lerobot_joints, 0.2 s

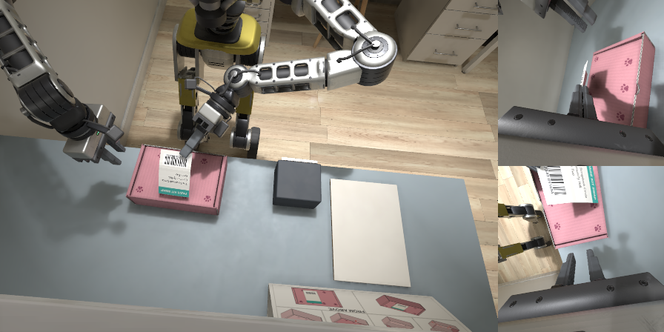R joints 111 30 -114 80 118 -74 -47, 518 -130 985, -1 17 -99, 100 1 -1, 22. L joints 94 40 -111 126 8 -51 18, 485 24 982, 77 -49 -40, -46 -1 -89, 0. Torso joints 389. Base. Camera 759 180 1586, -40 0 -92, -13 99 5
{"right_j1.pos": 110.7, "right_j2.pos": 29.7, "right_j3.pos": -113.6, "right_j4.pos": 79.8, "right_j5.pos": 117.7, "right_j6.pos": -74.5, "right_j7.pos": -47.3, "right_grip.pos": 20, "left_j1.pos": 93.6, "left_j2.pos": 40.3, "left_j3.pos": -110.9, "left_j4.pos": 126.4, "left_j5.pos": 8.1, "left_j6.pos": -51.3, "left_j7.pos": 17.5, "left_grip.pos": 0, "t1.pos": 388.5, "forward.pos": 0.0, "left.pos": 0.0, "turn_left.pos": 0.0}

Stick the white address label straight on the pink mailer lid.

{"right_j1.pos": 110.7, "right_j2.pos": 29.6, "right_j3.pos": -113.6, "right_j4.pos": 79.8, "right_j5.pos": 117.7, "right_j6.pos": -74.5, "right_j7.pos": -47.2, "right_grip.pos": 20, "left_j1.pos": 93.6, "left_j2.pos": 35.0, "left_j3.pos": -109.5, "left_j4.pos": 123.6, "left_j5.pos": 10.9, "left_j6.pos": -53.3, "left_j7.pos": 17.7, "left_grip.pos": 0, "t1.pos": 387.9, "forward.pos": 0.1, "left.pos": -0.1, "turn_left.pos": 0.0}
